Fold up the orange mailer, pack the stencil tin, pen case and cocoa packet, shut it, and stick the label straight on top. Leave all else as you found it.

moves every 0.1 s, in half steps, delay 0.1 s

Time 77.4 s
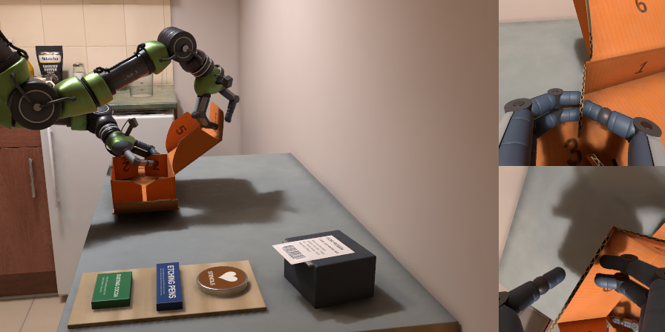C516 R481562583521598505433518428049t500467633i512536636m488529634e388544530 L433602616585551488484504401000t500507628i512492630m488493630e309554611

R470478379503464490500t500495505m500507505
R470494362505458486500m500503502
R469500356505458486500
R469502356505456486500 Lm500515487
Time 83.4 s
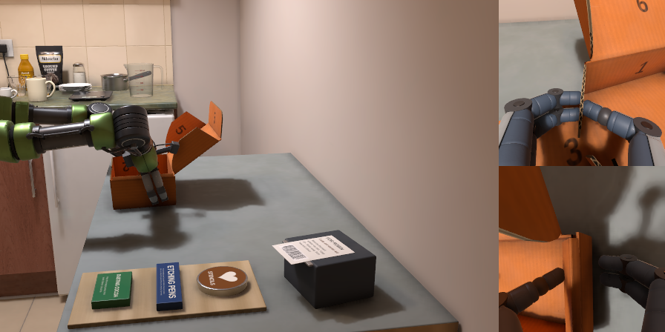C516 R445605558521594527528521406037t500473628i512527630m488527630e354556510 L433602616585551488484504401000t500507628i512492630m488493630e310554611

R499504494496502499500t500505499i500497499m500497499
Ri500497500m500497500
R500502500t500505499i500497500m500497500
Rt500506499i500496500m500496500
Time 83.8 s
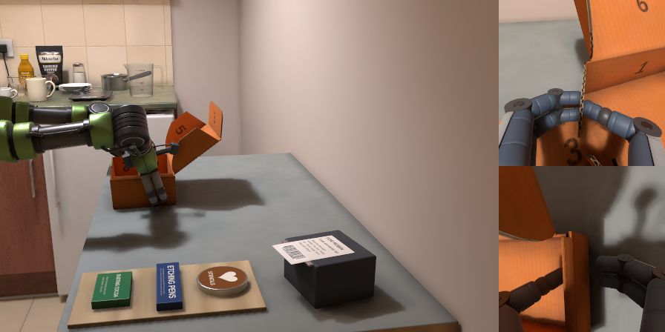C516 R445606557522594525528518406031t500475628i512524629m488524629e353556510 L433602616585551488484504401000t500507628i512492630m488493630e310554611

Rt500507498i500496499m500496499
Rt500507498i500496499m500496499
Rt500508497i500496499m500496499
Rt500508497i500496499m500496499
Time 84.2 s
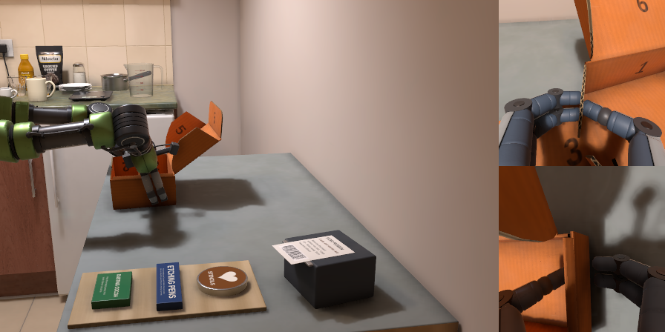C516 R445606558522594525528518406024t500479627i512519628m488520628e354556510 L433602616585551488484504401000t500507628i512493630m488493630e310554611

Ri500497500m500496500
Rt500507498i500497500m500497500
Rt500507498i500497500m500497500
Rt500508498
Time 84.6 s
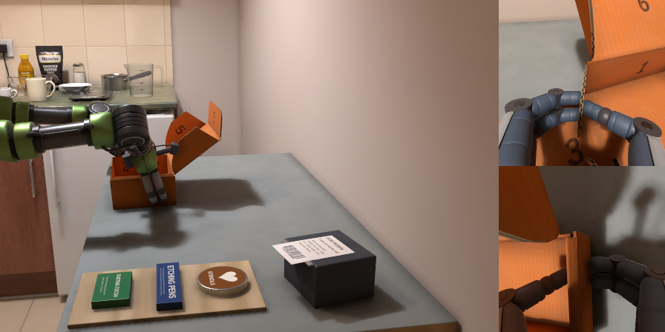C516 R445606558522594525528518406017t500481627i512516628m488516628e354556510 L433602616585551488484504401000t500507628i512493630m488493630e310554611

Ri500497500m500497500
Rt500508497
Ri500496499m500497499
Rm500497499
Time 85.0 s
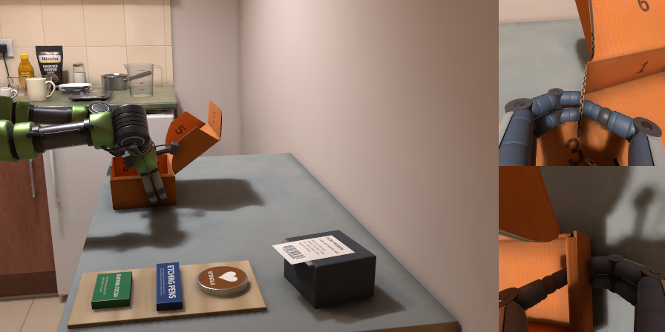C516 R445606558522594525528518406015t500483628i512515628m488515629e354556510 L433602615585551488484505401000t500507628i512493630m488493630e310554611

Rt500508496
Ri500497499
hold
hold
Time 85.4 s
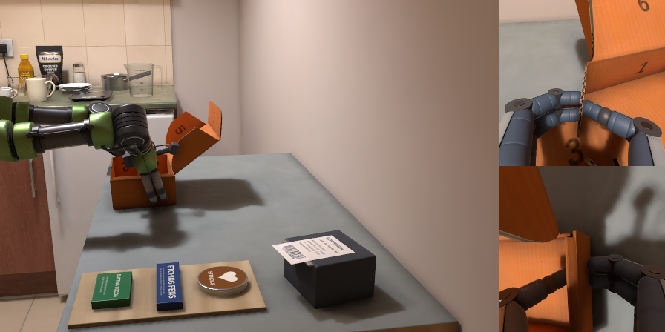C516 R445606558522594524528518406014t500483628i512514628m488514629e354556510 L433602615585551488484505401000t500507628i512493630m488493630e310554611

R500494500494504481500
R498488503489506465500
R498488503488508452500
R497492500491508449500i500495498m500496498
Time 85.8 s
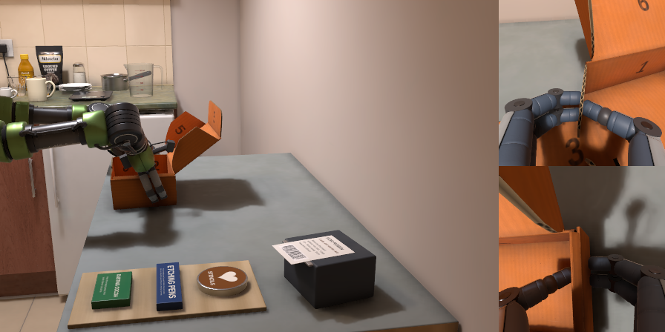C516 R446605558536591519527509404014t500484628i512515629m488515629e347556509 L433602615585551488484505401000t500507628i512493630m488493630e310554611

R498496499498508449500t500507497m500495499
R500500497504506451500
R500502497508504451500
R499506494507502456500
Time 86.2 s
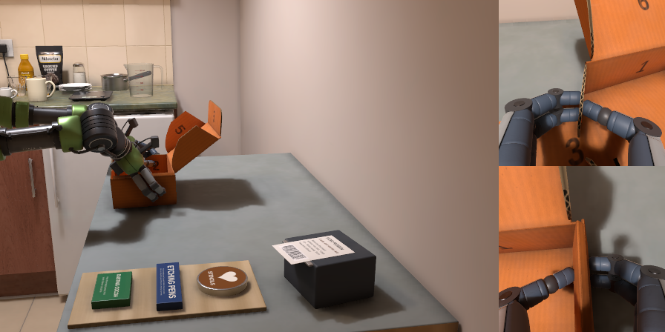C516 R446604558561577517525502403013t500485628i512515630m488515629e335555505 L433602615585551488484504401000t500507628i512493630m488493630e310554611

R499512494505502469500
R499516494t500507497i500494497m500495499
R499524494
R499532494
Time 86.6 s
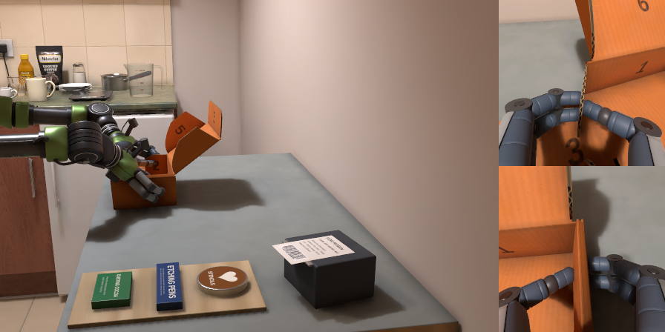C516 R447605557569570517524501403011t500485628i512513629m488513629e331554504 L433602615586550488484505401000t500507628i512493630m488493630e310554611

R498536496
R500540497t500508496i500496498
R500540497
Rt500506497i500496499m500496499
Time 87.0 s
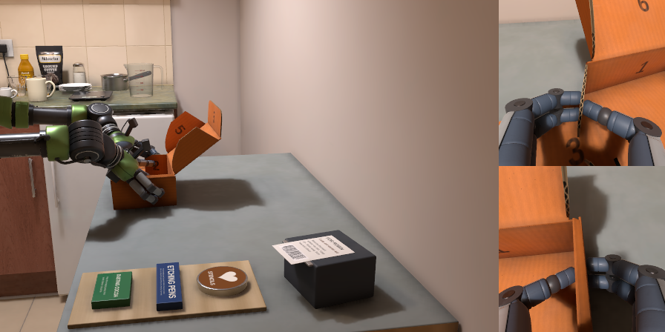C516 R447606557569571515522498403005t500489626i512512628m488512628e332554504 L433602616586550488484505401000t500507629i512493630m488493630e310554611

R498538499t500505498m500496499
hold
Ri500495499m500496499
hold
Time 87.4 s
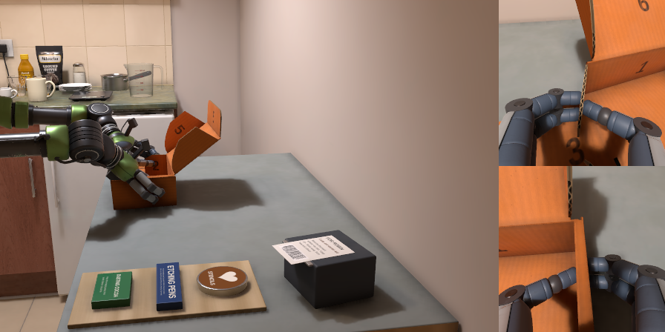C516 R447605557570570514523496403005t500490627i512512629m488511628e332555504 L433602616586550488484505401000t500507629i512493630m488493630e310554611

hold
R498544499m500496499
R498548499
R497550498
hold
R497550498
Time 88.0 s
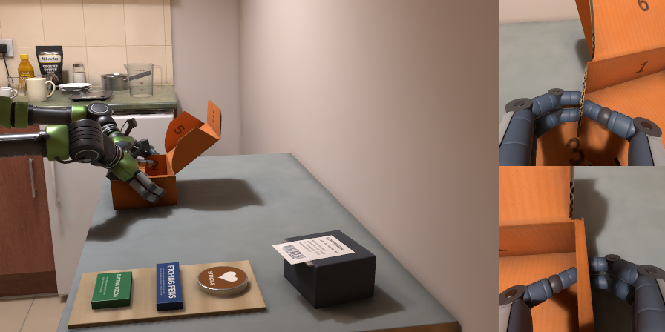C516 R447605557570570514524495403005t500490627i512512629m488511629e332555504 L433602616586550488484505401000t500507629i512493630m488493630e310554611

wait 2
R496536499t500503499i500497500m500498500
R496522502t500499500i500499500m500499500
R496510505513500502500t500498500i500501500m500501500
R496498505512498507500t500497500i500503500m500503500
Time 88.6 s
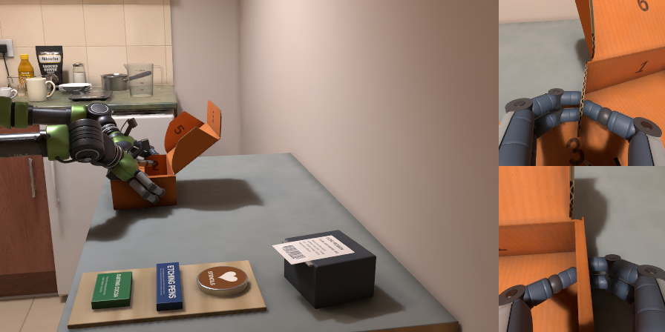C516 R447606557569571513523496403006t500489627i512512629m488512629e332555504 L433602616586550488484504401000t500507629i512493630m488493630e310554611

R499488504506494512500t500497500i500504500m500503500
R500480503500494517500
R500482503498498516500m500501499
Rt500500499
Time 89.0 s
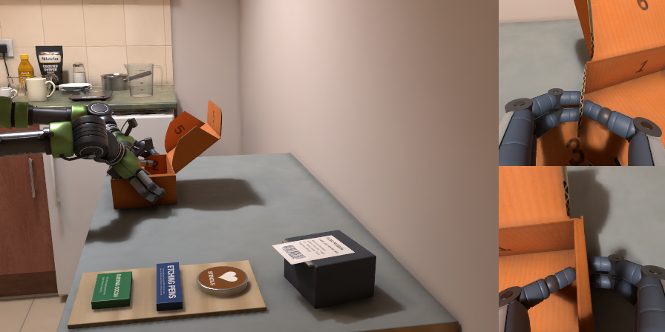C516 R446604558562577516524501403014t500485628i512516629m488516630e335555505 L433602615585551488484504401000t500507628i512493630m488493630e309554611

Rt500501499i500499500
hold
R500498497t500502499m500499499
Rt500502498
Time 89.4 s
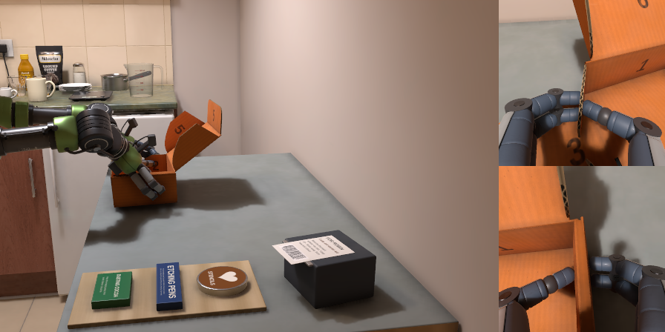C516 R446603558560579516524501403015t500484628i512516629m488516629e335555505 L433602616586550488484504401000t500507628i512493630m488493630e309554611

R501500498501498498500t500498501i500496501m500502501
R502504497506494495500t500498502m500502502
R502504497509492494500i500501501 L501510498502500501500
Rt500503499i500499499m500499500
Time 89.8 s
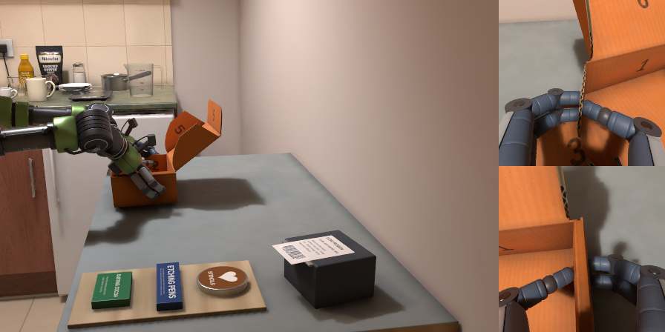C516 R446603557561577518526502403017t500482629i512514631m488517630e335555505 L433602615586550488484504401000t500507628i512493630m488493630e309554611

R503504500504496491500t500507496i500497497m500495498
R501508498505498479500t500509495i500494497m500494497
R501514496506500475500
R498518496t500506498i500494498m500495499
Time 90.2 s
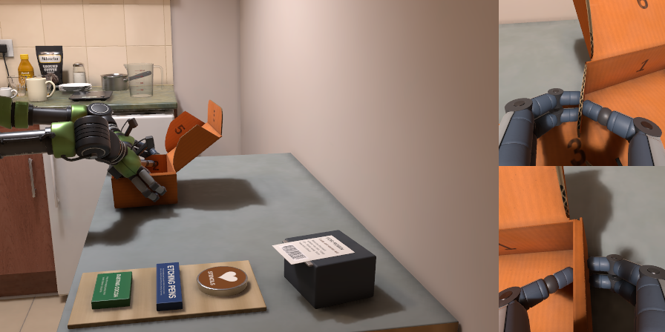C516 R447604557566572522528504404009t500487627i512513629m488514628e332555505 L433602616586550489484505401000t500507628i512493630m488493630e309554611

R500522497
R500524497i500495498m500496500
R500530497t500504499i500494498
R500534497t500505498i500495499
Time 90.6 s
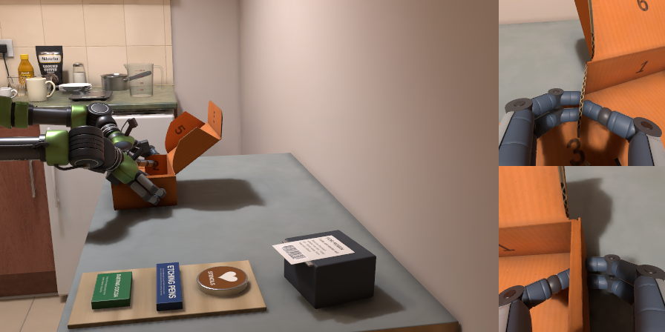C516 R447605557569569523528504404005t500489626i512511629m488511628e332555505 L433602615586550489484505401000t500507628i512493630m488493630e310554611

R498536499
R500536500
R500536500m500497499
hold
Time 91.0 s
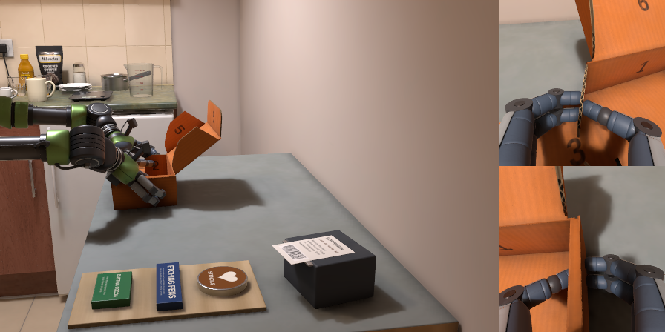C516 R447606556567570522528504404005t500489627i512510629m488511628e333555505 L433602615586550489484505401000t500507629i512493630m488493630e310554611

hold
R500538500
R500542500
hold
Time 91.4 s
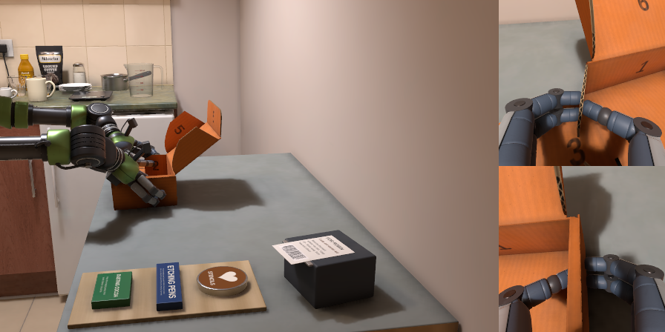C516 R447606556567571522528504404005t500488627i512510629m488510628e333555505 L433602615586550488484505401000t500507629i512493630m488493630e310554611

R500542500
hold
hold
R502544501t500507496i500495497m500496498
R502546501t500511494i500492496m500494497
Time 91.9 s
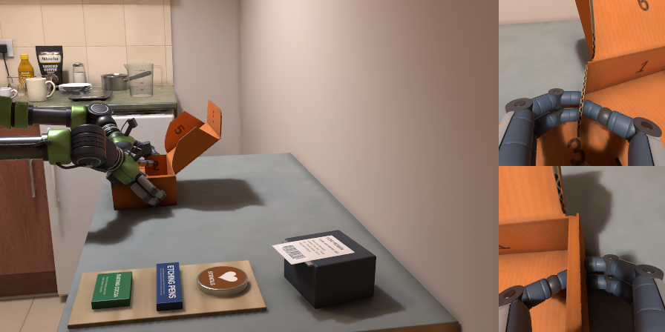C516 R447606556566572522528503404005t500488627i512510629m488510628e333555505 L433602615586550488484505401000t500507629i512493630m488493630e310554611

R502546501504500488500m500493497
Ri500491496
hold
hold
